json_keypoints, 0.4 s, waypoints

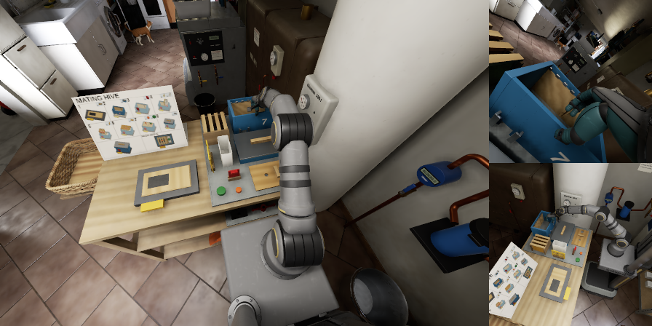R 700 -83 141, 17 0 -99, 99 0 17, 35, tips 12 16 105, 18 63 105, 3 63 105. Base. Camera 10 141 695, 56 -14 -82, -24 -97 0
{"arm": {"points": [679.5, -83.6, 259.6, 673.2, -83.4, 136.7, 727.2, -83.4, 146.2], "thumb": [12.1, 15.7, 104.7], "index": [17.7, 63.3, 105.3], "middle": [3.5, 63.0, 105.5]}, "base": [0.0, 0.0, 0.000]}

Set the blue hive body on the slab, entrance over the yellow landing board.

{"arm": {"points": [678.5, -83.0, 184.4, 672.2, -82.6, 61.5, 726.0, -82.6, 70.9], "thumb": [12.2, 15.5, 104.7], "index": [17.7, 62.7, 105.3], "middle": [3.5, 63.1, 105.5]}}
